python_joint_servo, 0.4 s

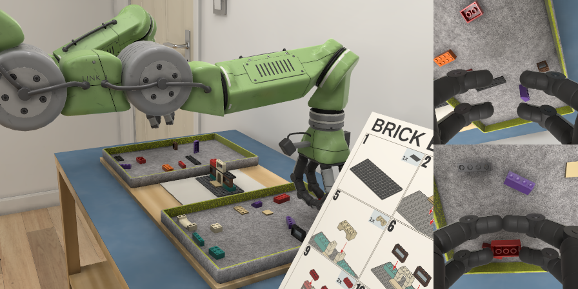R joints 4 30 48 18 40 -119 -54, 643 -236 53, 0 0 -100, -1 100 0, 0, tips 18 -9 130, 18 4 130, -18 21 130, -18 -21 130. L joints 9 -24 85 54 55 -130 -74, 523 230 100, 22 -11 -97, 43 91 0, 24, tips 18 20 131, 18 -20 130, -18 -20 131, -18 20 130. Torso joints 665. Base. Camera 113 -865 425, 43 85 -31, 89 -45 1
right.servo_j([0.068, 0.524, 0.844, 0.319, 0.705, -2.083, -0.942])
right.gripper.move(0.000)
right.move_thumb(0.018, -0.009, 0.130)
right.move_index(0.018, 0.004, 0.130)
right.move_middle(-0.018, 0.021, 0.130)
right.move_ring(-0.018, -0.021, 0.130)
left.servo_j([0.152, -0.412, 1.484, 0.940, 0.958, -2.261, -1.300])
left.gripper.move(0.024)
left.move_thumb(0.018, 0.020, 0.131)
left.move_index(0.018, -0.020, 0.130)
left.move_middle(-0.018, -0.020, 0.131)
left.move_ring(-0.018, 0.020, 0.130)
torso.move(0.665)
base.move(0.000, 0.000, 0.000)

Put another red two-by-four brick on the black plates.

right.servo_j([0.070, 0.546, 0.852, 0.281, 0.751, -2.105, -0.901])
right.move_thumb(0.018, -0.007, 0.130)
right.move_index(0.018, 0.002, 0.128)
right.move_middle(-0.018, 0.019, 0.129)
right.move_ring(-0.018, -0.018, 0.129)
left.move_middle(-0.018, -0.020, 0.130)
left.move_ring(-0.018, 0.019, 0.130)
